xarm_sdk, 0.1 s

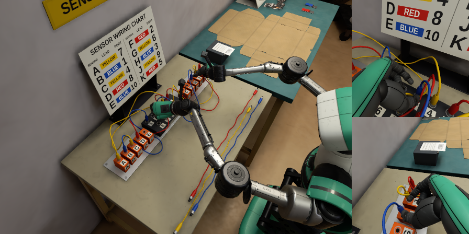R 774 -180 966, 70 9 -71, 5 -100 -8, 11, tips 15 28 124, 15 65 125, 7 44 74, -10 40 66, -22 40 59. L 820 94 938, 49 -44 -75, -71 -70 -6, 14, tips 14 -26 125, 15 -65 126, 6 -44 74, -10 -41 65, -21 -39 60. Base. Camera 345 693 1805, 33 -53 -78, -84 -55 2
right.set_servo_cartesian([774.0, -179.8, 965.5, -174.0, -44.2, -1.6])
right.set_gripper_position(97)
right.move_thumb(15.2, 28.2, 124.2)
right.move_index(15.2, 64.6, 125.2)
right.move_middle(6.5, 43.9, 73.9)
right.move_ring(-9.8, 40.3, 65.9)
right.move_little(-21.7, 39.8, 58.9)
left.set_servo_cartesian([819.5, 93.6, 938.3, -175.7, -41.2, -48.0])
left.set_gripper_position(122)
left.move_thumb(14.5, -25.7, 124.5)
left.move_index(15.1, -65.2, 125.6)
left.move_middle(6.4, -43.6, 73.9)
left.move_ring(-9.7, -40.5, 65.2)
left.move_little(-21.0, -39.0, 59.9)
base.move(0.0, 0.0, 0.0)

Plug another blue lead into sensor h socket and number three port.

right.set_servo_cartesian([749.5, -184.1, 1011.8, -174.7, -43.3, -0.6])
right.set_gripper_position(96)
right.move_thumb(15.0, 28.4, 124.2)
right.move_index(14.4, 64.7, 125.4)
right.move_middle(5.7, 44.0, 74.6)
right.move_ring(-9.9, 40.0, 66.0)
right.move_little(-20.7, 38.7, 59.9)
left.set_servo_cartesian([805.8, 105.9, 977.7, -175.7, -41.1, -48.1])
left.set_gripper_position(116)
left.move_thumb(13.6, -26.5, 124.6)
left.move_index(14.2, -65.4, 125.1)
left.move_middle(6.3, -43.8, 74.2)
left.move_ring(-9.7, -40.5, 66.1)
left.move_little(-20.8, -39.6, 59.3)
base.move(-0.1, 0.0, 0.0)
